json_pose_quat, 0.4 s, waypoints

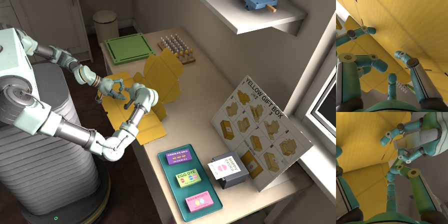R 507 14 96, -4 86 -51, -1 51 86, 62, tips 0 -105 130, 6 0 143, -6 0 143. L 472 42 43, 72 -28 -64, -58 27 -77, 20, tips 0 16 152, 16 -9 108, -17 -9 108. Base. Camera 223 -961 1036, 31 60 -74, 90 -44 2
{"right": {"position": [0.507, 0.014, 0.096], "rotation": [0.013, 0.015, -0.870, -0.493], "gripper": 0.062, "thumb": [0.000, -0.105, 0.130], "index": [0.006, 0.000, 0.143], "middle": [-0.006, 0.000, 0.143]}, "left": {"position": [0.472, 0.042, 0.043], "rotation": [0.245, -0.497, 0.757, -0.347], "gripper": 0.020, "thumb": [0.000, 0.016, 0.152], "index": [0.016, -0.009, 0.108], "middle": [-0.017, -0.009, 0.108]}, "base": [0.000, 0.000, 0.000]}

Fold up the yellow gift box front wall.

{"right": {"position": [0.506, 0.018, 0.087], "rotation": [0.015, 0.021, -0.857, -0.515], "gripper": 0.061, "thumb": [0.000, -0.114, 0.125], "index": [0.000, 0.000, 0.140], "middle": [0.000, 0.000, 0.140]}, "left": {"position": [0.416, 0.064, 0.056], "rotation": [0.094, -0.400, 0.890, -0.197], "gripper": 0.010, "thumb": [0.000, 0.000, 0.147], "index": [0.016, -0.009, 0.109]}}
